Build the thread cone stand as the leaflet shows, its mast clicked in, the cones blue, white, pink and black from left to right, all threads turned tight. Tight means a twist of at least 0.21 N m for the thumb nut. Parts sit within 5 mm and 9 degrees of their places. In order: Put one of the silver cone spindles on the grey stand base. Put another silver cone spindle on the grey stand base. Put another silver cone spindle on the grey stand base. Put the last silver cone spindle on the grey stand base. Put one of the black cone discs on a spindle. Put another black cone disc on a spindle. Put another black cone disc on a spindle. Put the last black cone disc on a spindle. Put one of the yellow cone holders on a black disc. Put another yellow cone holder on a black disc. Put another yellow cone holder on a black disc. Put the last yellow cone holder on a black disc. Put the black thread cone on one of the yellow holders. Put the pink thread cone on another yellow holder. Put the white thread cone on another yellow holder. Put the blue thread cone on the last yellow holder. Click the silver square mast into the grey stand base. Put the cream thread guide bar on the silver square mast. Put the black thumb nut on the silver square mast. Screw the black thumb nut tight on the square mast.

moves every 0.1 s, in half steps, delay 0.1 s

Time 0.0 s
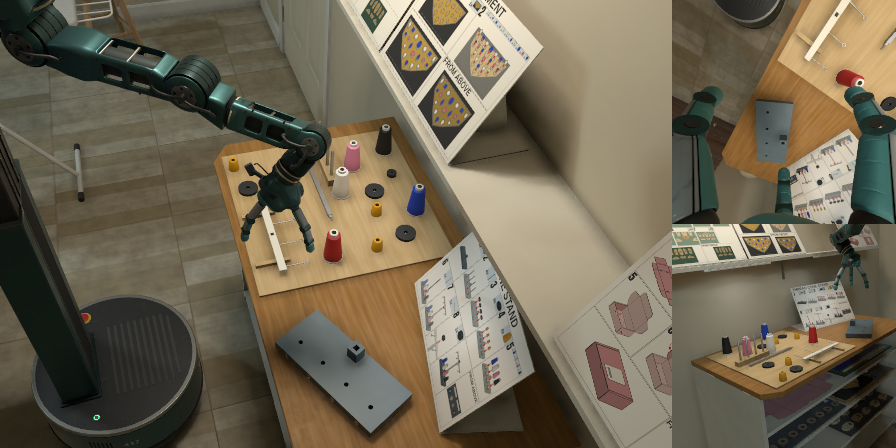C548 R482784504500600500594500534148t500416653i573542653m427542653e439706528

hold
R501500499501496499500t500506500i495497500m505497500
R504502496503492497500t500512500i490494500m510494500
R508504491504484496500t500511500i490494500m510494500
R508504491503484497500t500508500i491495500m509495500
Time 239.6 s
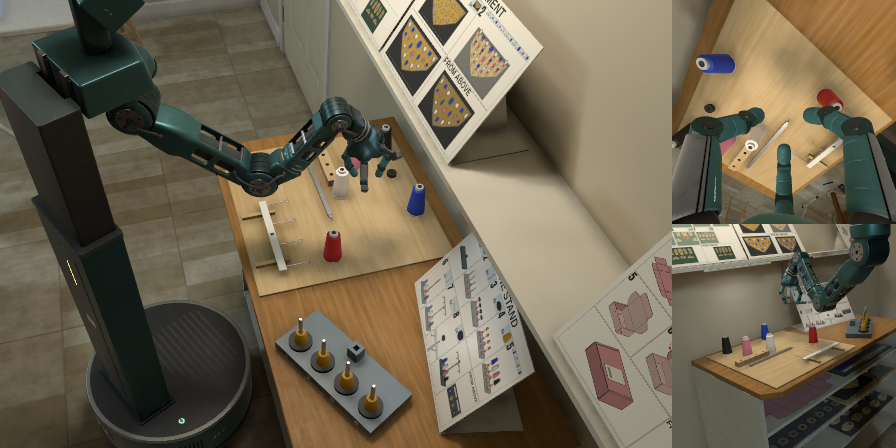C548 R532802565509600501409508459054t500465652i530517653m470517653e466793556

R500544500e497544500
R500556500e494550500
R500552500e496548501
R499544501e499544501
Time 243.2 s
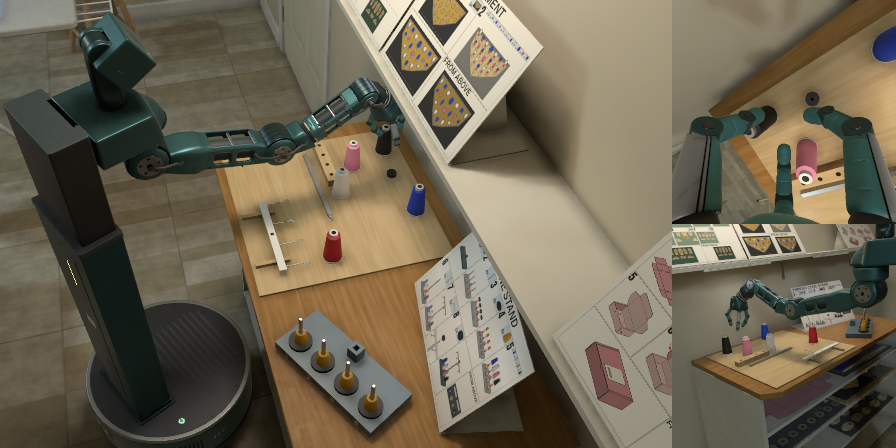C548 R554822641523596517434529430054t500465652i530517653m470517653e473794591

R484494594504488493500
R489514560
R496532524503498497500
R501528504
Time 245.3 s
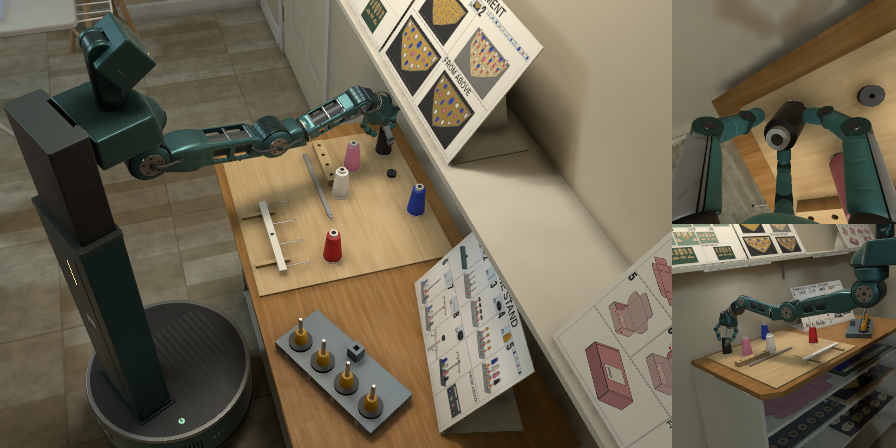C548 R552839654526594521439532427050t500467652i529517653m471517653e470797596

Rt500503499i496498498m504497498
Rt500507498i490494496m510494496
Rt500513495i484491492m517490492
R500496500t500515494i481489491m519489491
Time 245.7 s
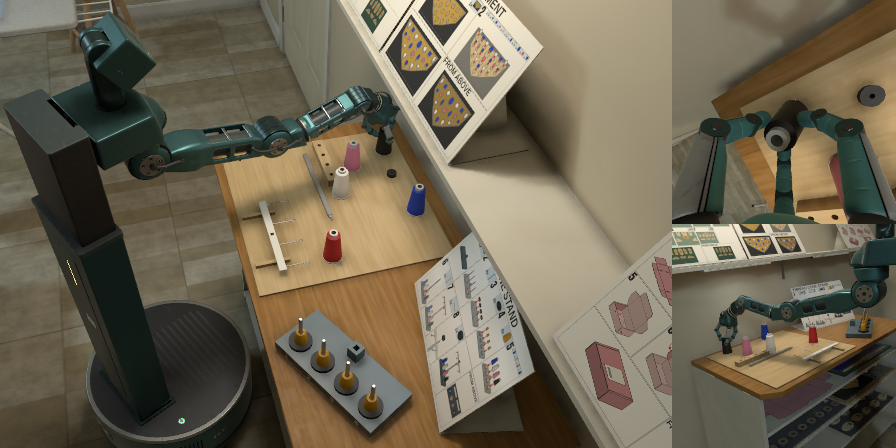C548 R552839654526594521439532427036t500474652i522513652m477513652e470797596

R500480500
R500458500
R500432500t500508497i488493495m513492494
R500416500t500509497i487493495m514492494
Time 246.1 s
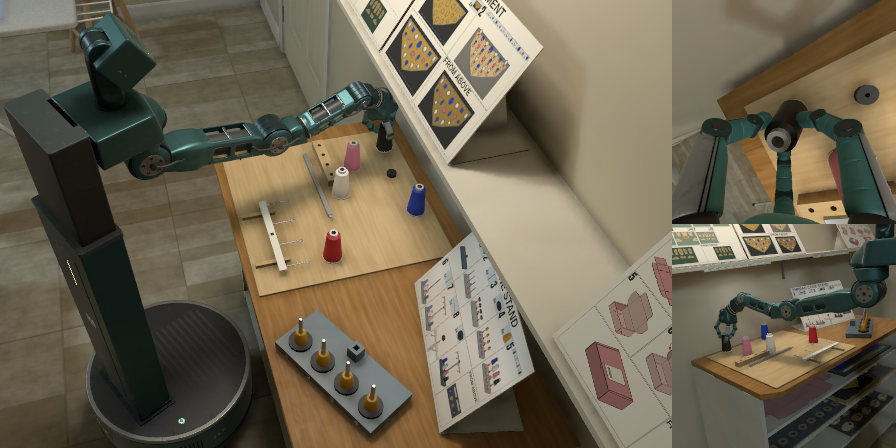C548 R552834654525594521439532427034t500475652i522513652m478513652e470796596

R500422500t500511496i485491494m516491493
R499442499t500513495i483490492m518490492
R500470500t500513494i482490491m519489491
R500490500
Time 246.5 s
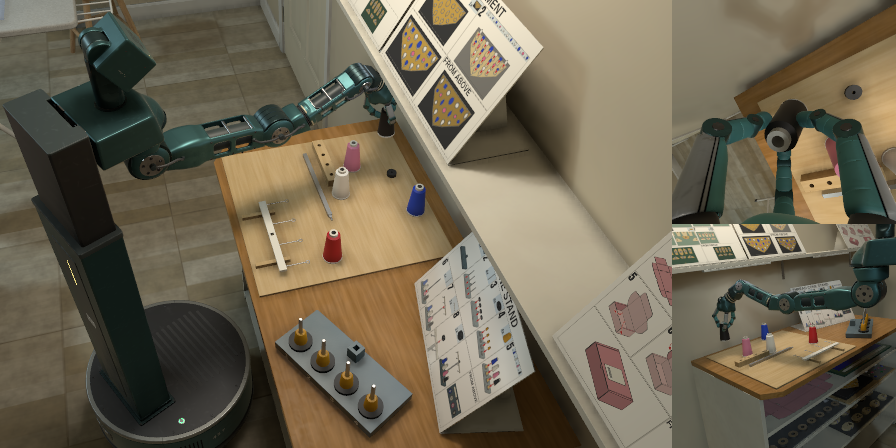C548 R552820654526594521439532427034t500475652i522513652m478513652e471788597

R500498500
hold
R500498497
R504498479
R508500457500500503500
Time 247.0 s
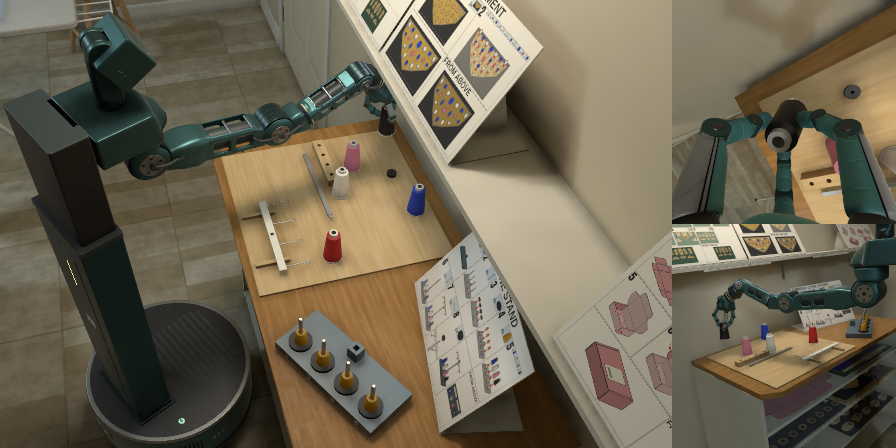C548 R552819654526594521439532427034t500475651i522513652m478513652e472787597

R512500428501500504500
R514498405
R513498390501498504500
R507498387500496503500
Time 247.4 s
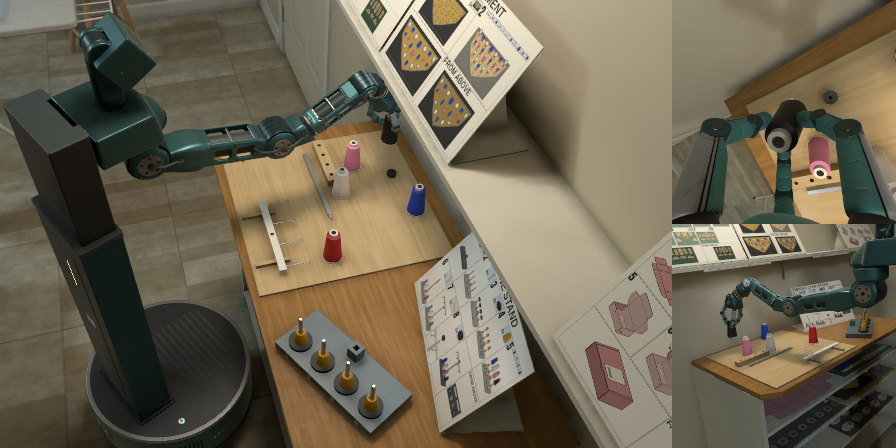C548 R555819640524595521439532428034t500475651i522513652m478513652e474795589

R499498384
R490500387499496501500
R484500387499494501500
R482500387497494500500
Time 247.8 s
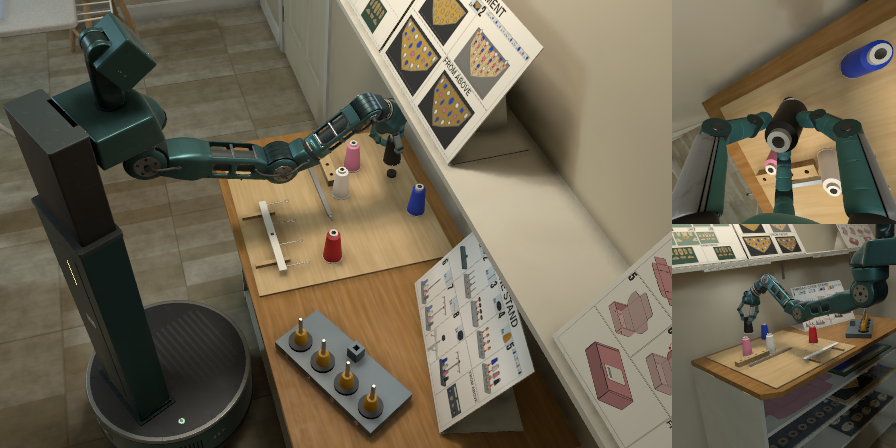C548 R555819617523595522440532426034t500475651i522513652m478513652e476804576

R492496388497500500500
R507490390497508500500
R527484392499518501500
R540480396499524501500
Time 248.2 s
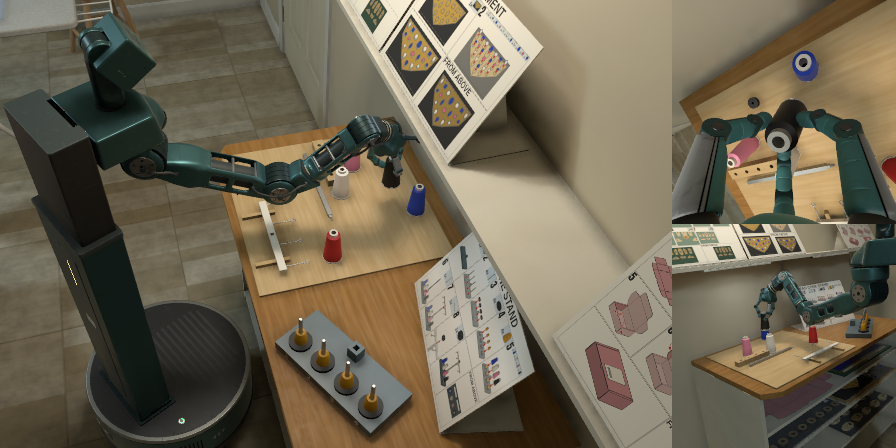C548 R553818593524595521440531426034t500475651i522513652m478513652e477809563

R543478396499528501500
R540478396499528501500
R535478395499528501500
R530476395499526501500
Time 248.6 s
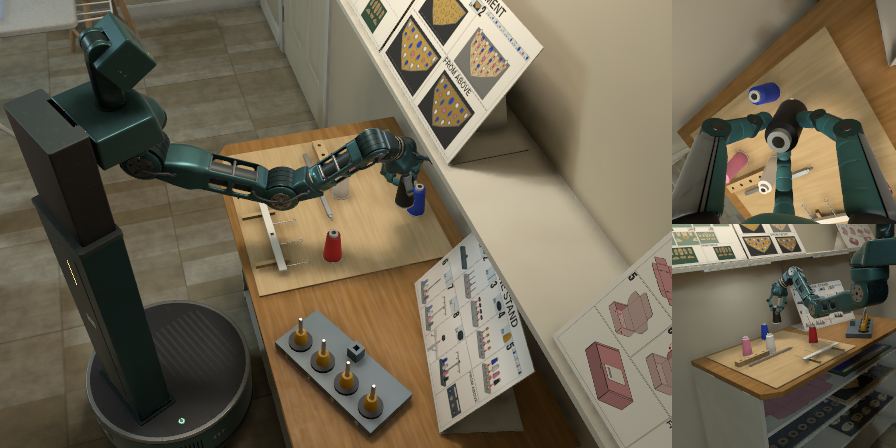C548 R563813569526595515426529440034t500475651i522513652m478513652e480800550

R524478392499526501500
R521476389500528500500
R516478389499528499500
R510476390497526500500
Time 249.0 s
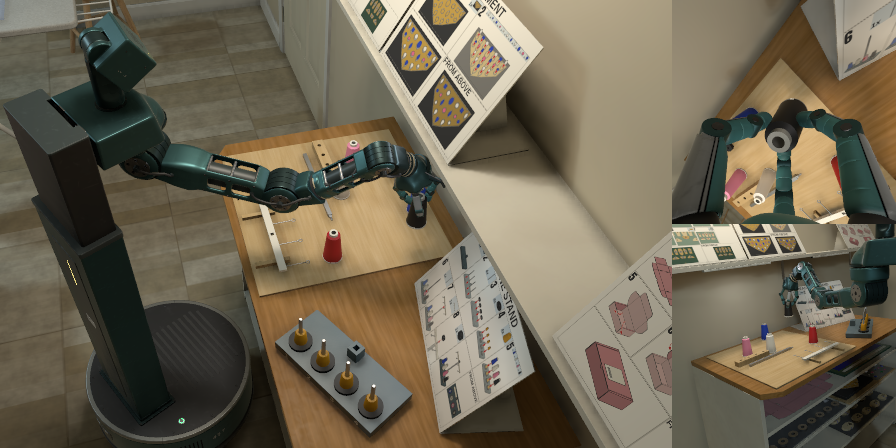C548 R567809549527596510416528453034t500475651i522513652m478513652e481794542

R504478390497526500500
R499476390497526500500
R494478391497524500500
R493478398497524500500
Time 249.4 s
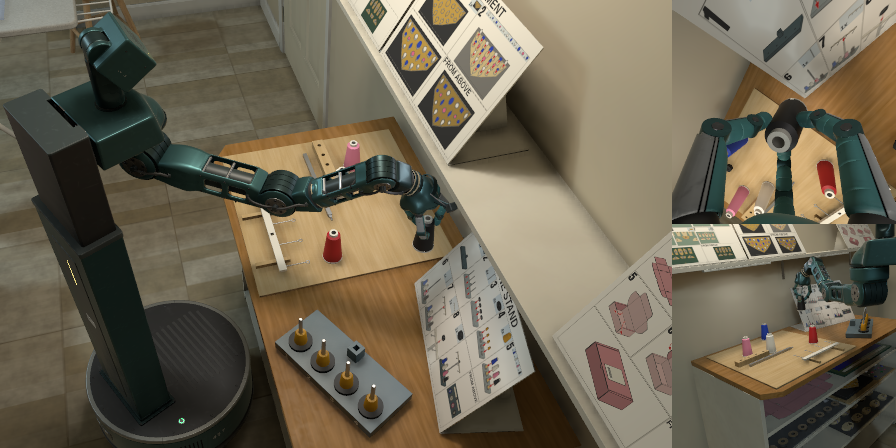C548 R569805525528596504409528470034t500475651i522513652m478513652e480786533

R492484419499520501500
R494488444499514501500
R497492472t500512495i481491491m519489490
R498496490499502499500i481491491
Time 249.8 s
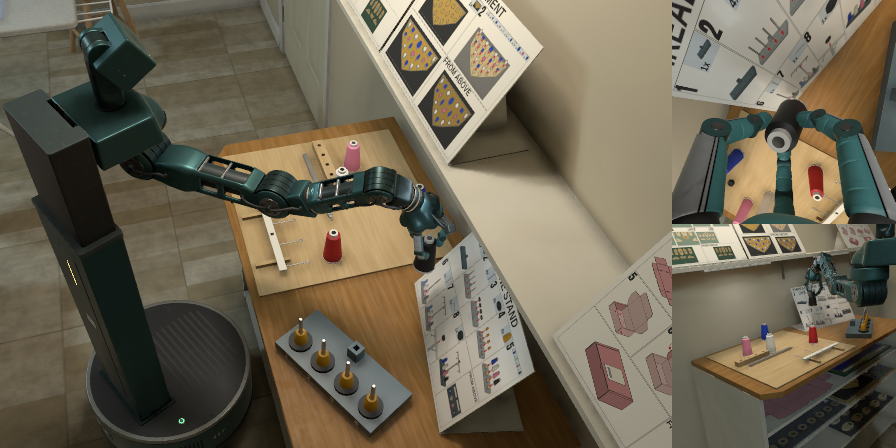C548 R567801508527596499405527483034t500475651i522513652m478513652e479779525

Ri481491491
Ri481491491
Ri481491491 B500500499
Ri481491491 B500500492
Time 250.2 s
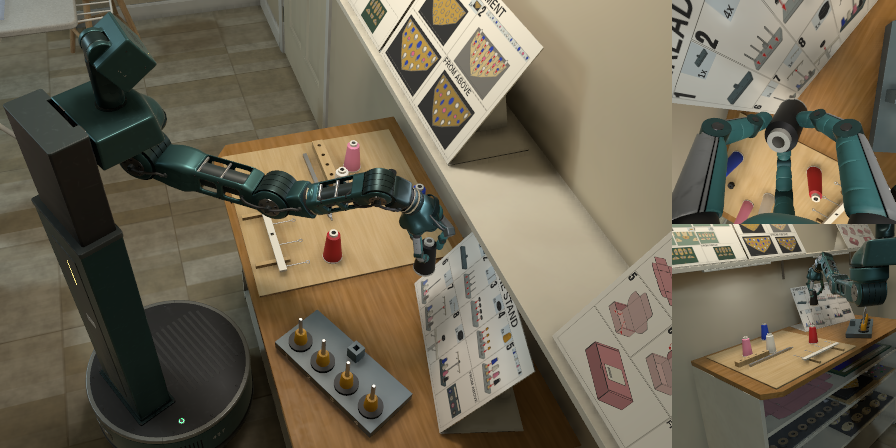C548 R567801506528596498405527483034t500475651i522513652m478513652e479779525

Ri481491491 B500500478
R500500497i481491491 B500500461
Ri481491491 B500500446
R497498494i481491491 B500500435
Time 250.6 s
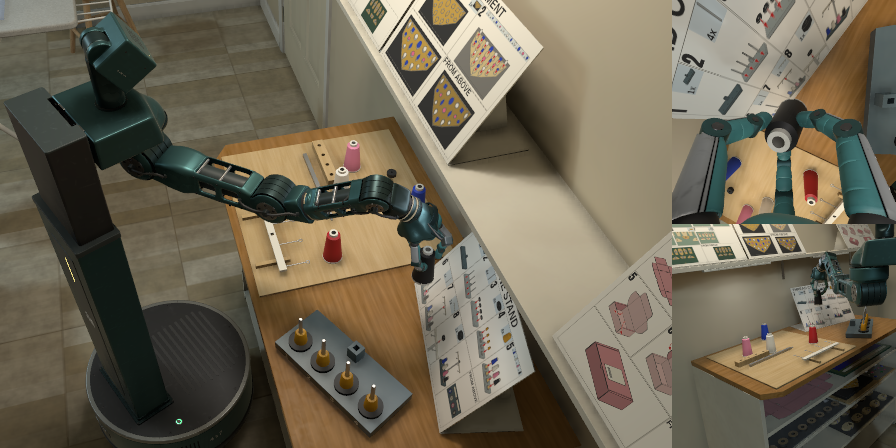C548 R565801496527596496404527488034t500475651i522513652m478513652e478779520

R497498497i481491491 B500500429
Ri481491491 B500500426
Ri481491491 B500500428
R500498500i481491491 B500500433
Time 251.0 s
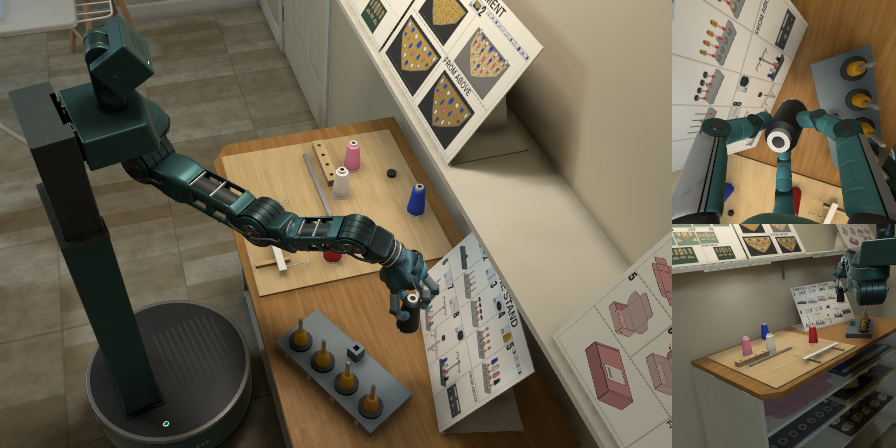C548 R552801461526596491404527508034t500475651i522513652m478513652e471779501

Ri481491491 B500500443
Ri481491491 B500500454
R501500504i481491491 B500500469
Ri481491491 B500500486
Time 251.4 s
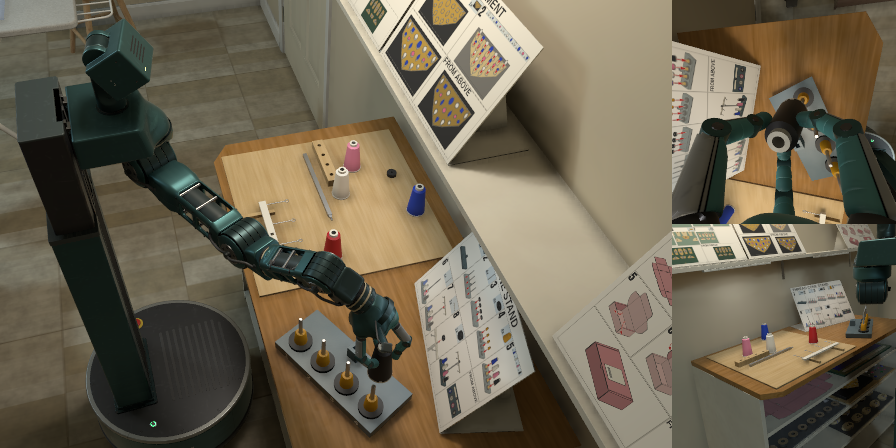C548 R534801431524596487407527525034t500475651i522513652m478513652e462779485

R504500507i481491491
R503498506i481491491
Ri481491491
Ri481491491
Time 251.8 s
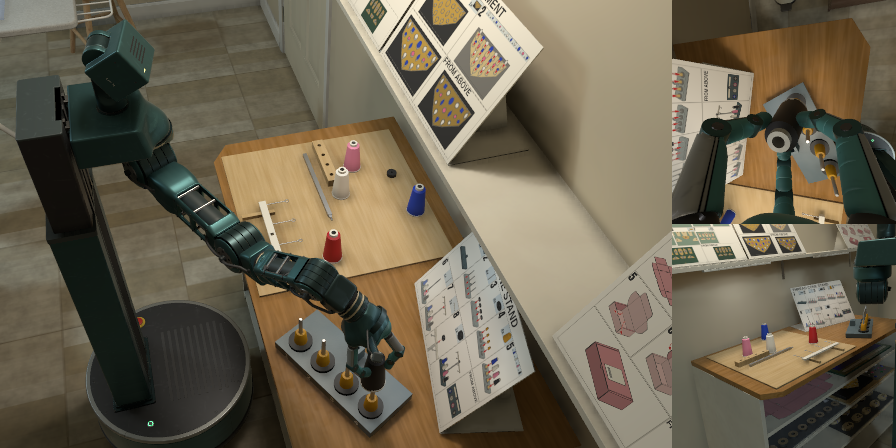C548 R534801430524596486407527526034t500475651i522513652m478513652e462779485

Ri481491491
Ri481491491
Ri481491491
Ri481491491
Ri481491491
Ri481492491
R501504501i481492491
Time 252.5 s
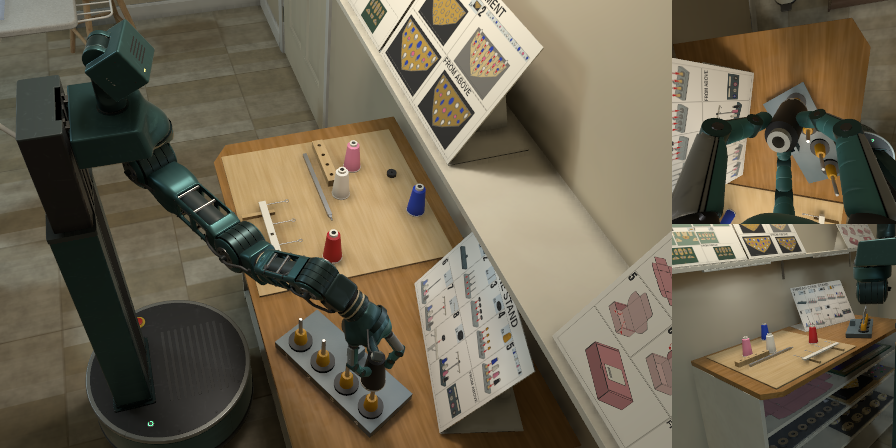C548 R534801430524596486407527526034t500475651i522513652m478513652e462779485

R503516506i481492491
R506526508i481492491
R506530508500498500500i481492491
R504524507i481492491
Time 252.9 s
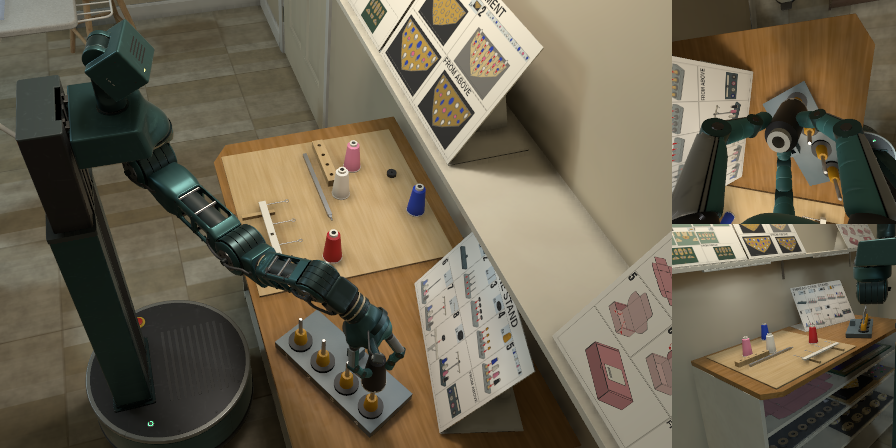C548 R534805431524596486407527526034t500475651i522513652m478513652e462782485

R501514504i481492491
Rt500512496i481492491
Ri481492491
Ri481492490
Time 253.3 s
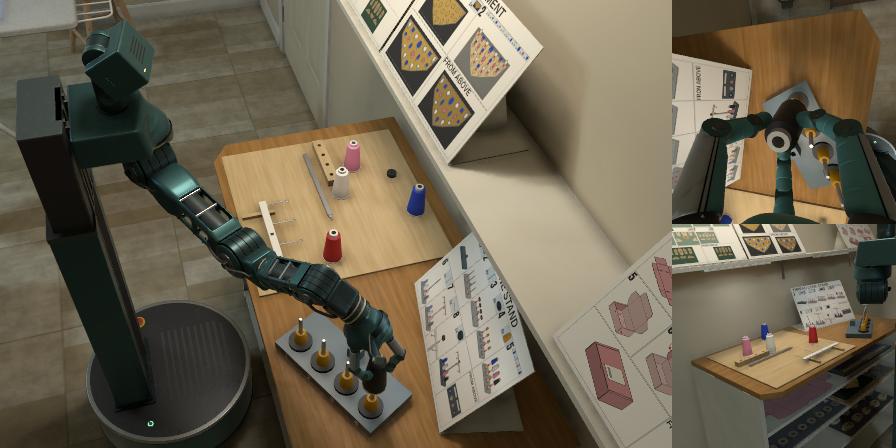C548 R535808431524596487407527525034t500475652i522513652m478513652e463785486

R500508500501500499500i481492491
R499526499503500497500i481492491
R499548499504500499500i481492491
R497568500i481492491
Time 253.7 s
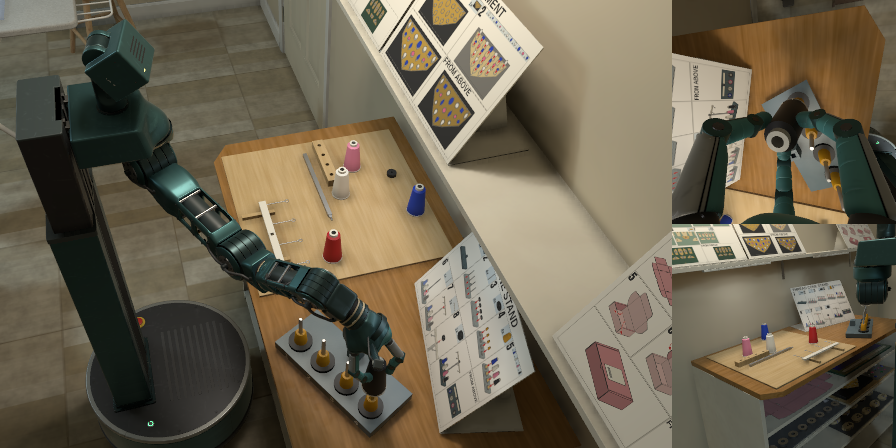C548 R535813431525596488407528526034t500475652i522512652m478513652e462789486

R500578500i481492491
R500580500i481492491
R500568500i481492491
R499550501i481492491
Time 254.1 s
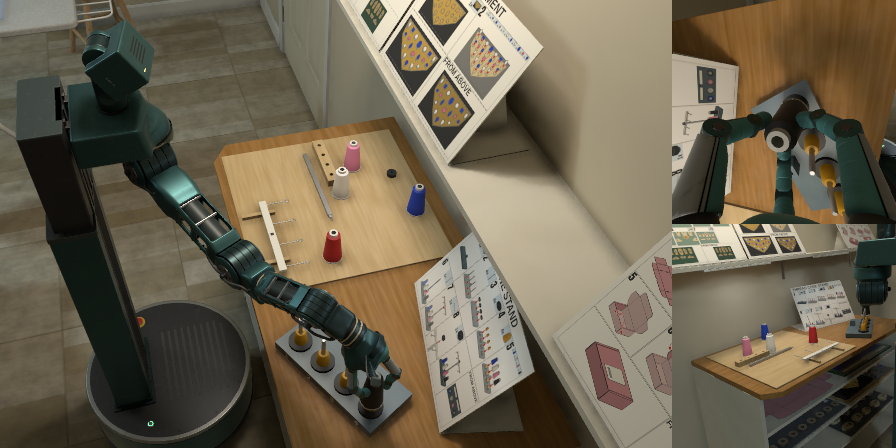C548 R535829431525596489407527526034t500475652i522512652m478513652e460799487

R499528501i481492491
R500512500i481492491
Ri481492491
Ri481492491
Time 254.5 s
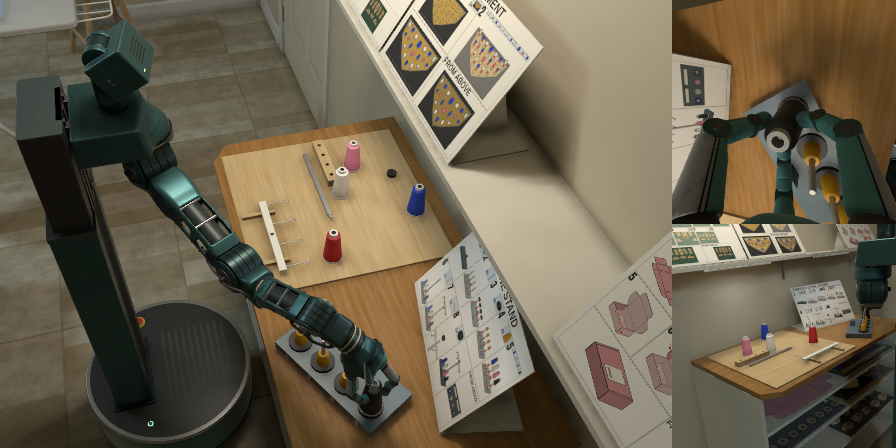C548 R535832431525596489407528526034t500475652i522512652m478513652e460801488

Ri481492491
Rt500507498i489496496m511494496
Rt500501500i499500500m501499500
Rt500499500i501500500m499500500
Rt500499500i501501500m499501500
Rt500498500i501501500m499501500
Rt500498500i502501500m498501500
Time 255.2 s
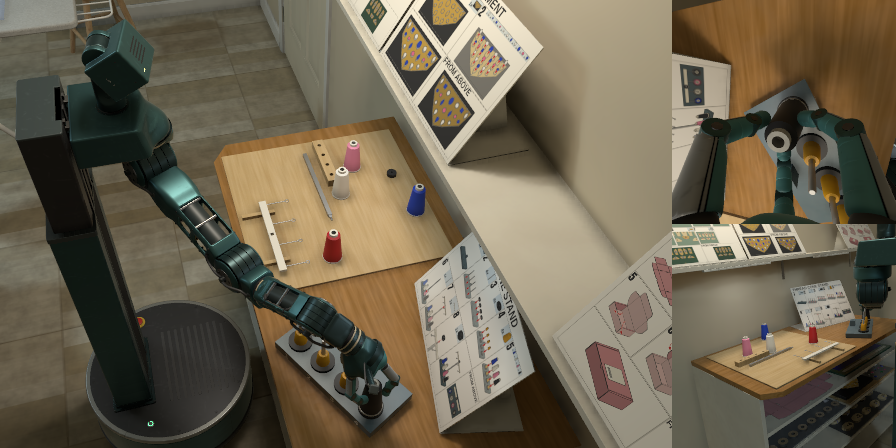C548 R535832431525596489407527526039t500473652i524514652m476514653e460801488

Rt500494500i506503500m494503500
hold
Rt500496500
hold
R500490500
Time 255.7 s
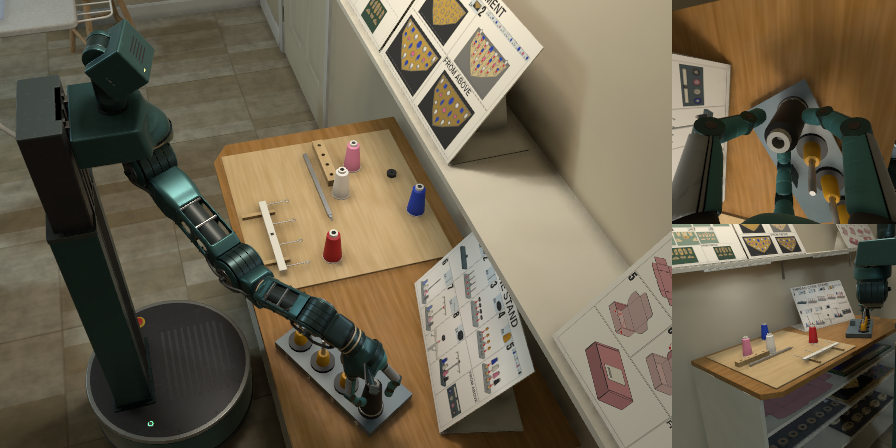C548 R535832431525596489407527526051t500467652i529517652m471517653e460801488

R500472500
R500448508500498500500t500499500i501501500
R503430525499494499500m499500500
R506428548499488499500t500499500
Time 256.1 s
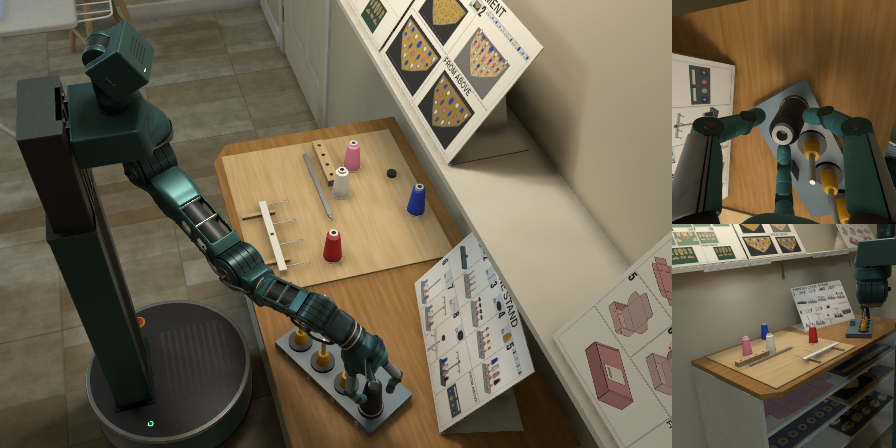C548 R535825432525596489407528525053t500466652i530517652m470517653e461798488

R508442578497482497500
R507458599496478499500
R498470608494476500500
R487472608494474500500
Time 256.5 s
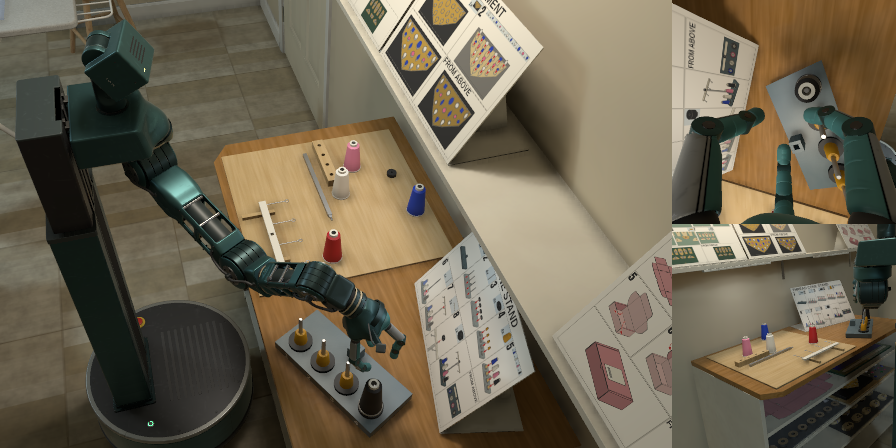C548 R536815446528595489406530514054t500465652i531518652m469518653e463802492

R476478608494476500500
R476484608494476503500
R484492611494474503500
R503496609494472503500
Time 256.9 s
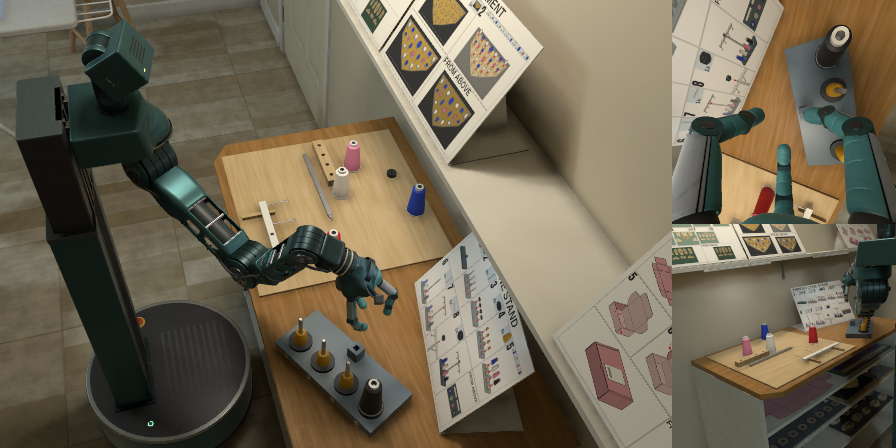C548 R532809471531595489405530493054t500465652i531518652m469518653e465813501

R528504606496470507500
R545506603496470507500
R549508601497470506500
R545508603497470506500
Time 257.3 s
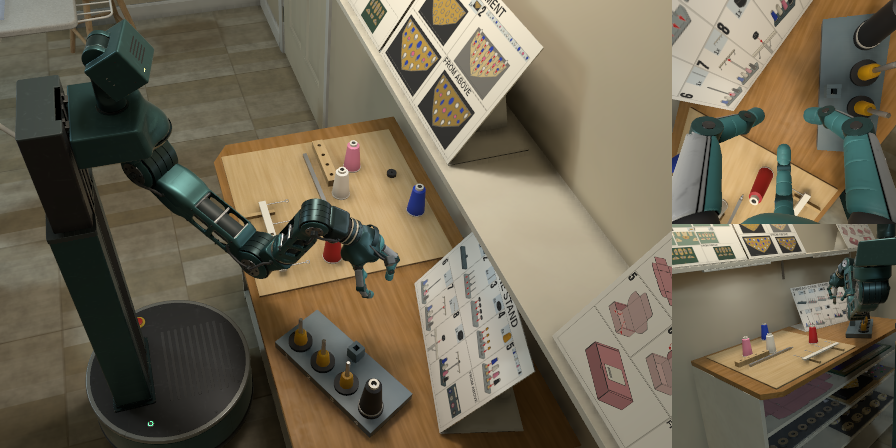C548 R536810490530595491407527475054t500465652i531518652m469518653e470813509

R539508603496470504500
R535508604496470504500
R532508607497470503500
R528506609497470503500
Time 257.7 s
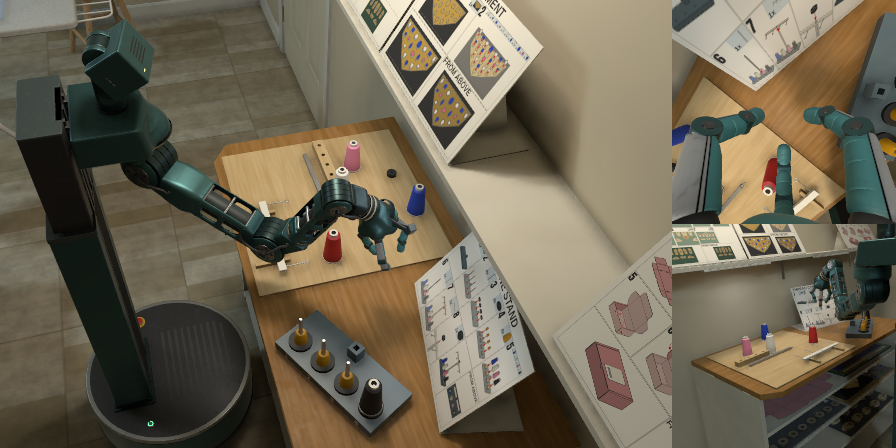C548 R546812515527596495415522452054t500465652i531518652m469518653e477812524

R521508610497470503500
R518508610496470504500
R514506612494470503500
R508506612496470501500
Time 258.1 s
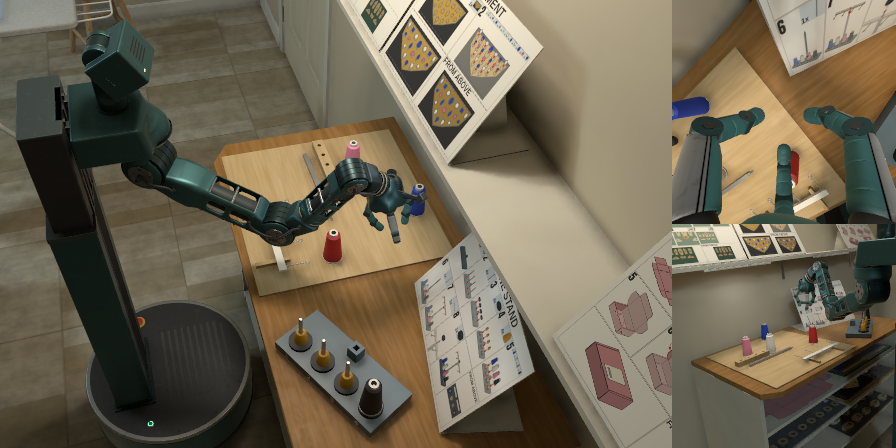C548 R550813538525597498427518435054t500465652i531518652m469518653e480810536

R504508610497470503500
R500508609497470503500
R496506610496472501500
R491506612496472501500
